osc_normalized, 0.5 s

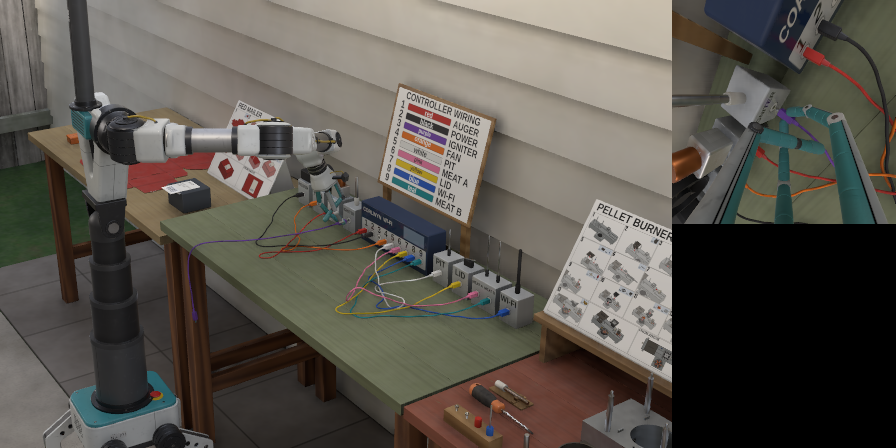R 711 -156 50, 42 2 -91, -90 -6 -42, 38, tips 0 53 154, 9 5 201, -11 6 201. Base. Camera -788 -2753 1330, 45 80 -40, 87 -50 0

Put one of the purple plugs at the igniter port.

[0.085, 0.007, 0.019, 0.000, 0.000, 0.000, 0.69, 0.000, 0.000, 0.000, 0.000, 0.000, 0.000, 0.000, 0.000, 0.000, 0.000, 0.000, 0.000]
